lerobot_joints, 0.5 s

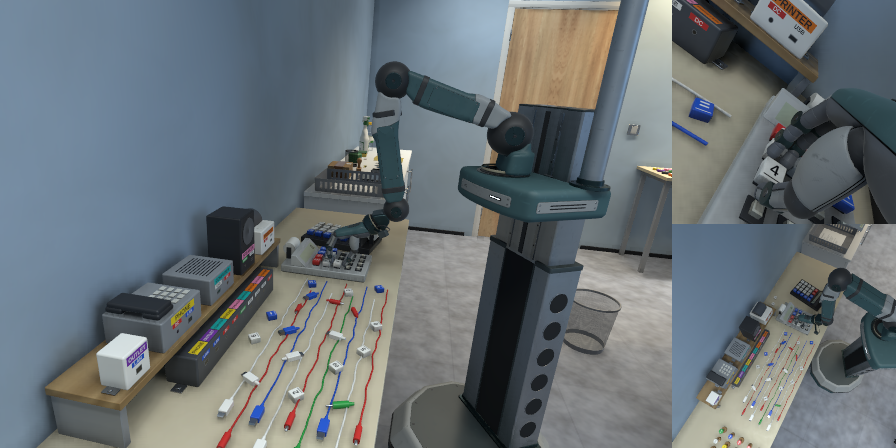R joints 25 63 129 -63 8, 468 -169 851, 25 -3 -97, 83 -50 23, 24, tips 15 25 124, 24 64 125, 7 64 125. Torso joints 776. Base. Camera 846 963 1373, -29 -90 -32, -96 29 5
{"j1.pos": 25.0, "j2.pos": 63.4, "j3.pos": 129.1, "j4.pos": -63.3, "j5.pos": 7.6, "grip.pos": 25, "thumb_x.pos": 15.5, "thumb_y.pos": 24.6, "thumb_z.pos": 124.4, "index_x.pos": 24.0, "index_y.pos": 64.1, "index_z.pos": 125.4, "middle_x.pos": 6.7, "middle_y.pos": 63.9, "middle_z.pos": 124.7, "t1.pos": 776.0, "forward.pos": 0.0, "left.pos": 0.0, "turn_left.pos": 0.0}

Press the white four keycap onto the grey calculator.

{"j1.pos": 24.6, "j2.pos": 56.0, "j3.pos": 130.8, "j4.pos": -47.4, "j5.pos": 1.9, "grip.pos": 39, "thumb_x.pos": 15.5, "thumb_y.pos": 20.7, "thumb_z.pos": 124.4, "index_x.pos": 24.0, "index_y.pos": 73.0, "index_z.pos": 125.6, "middle_x.pos": 6.7, "middle_y.pos": 72.9, "middle_z.pos": 124.8, "t1.pos": 776.0, "forward.pos": 0.0, "left.pos": 0.0, "turn_left.pos": 0.0}
